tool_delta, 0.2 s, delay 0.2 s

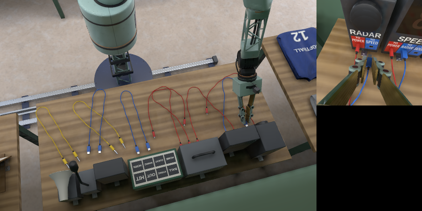R 502 1241 444, 16 77 -62, -97 0 -24, 15. Base. Camera 1302, 2 92 38, 100 -2 0

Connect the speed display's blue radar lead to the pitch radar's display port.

R510500508500500500485 B500500500
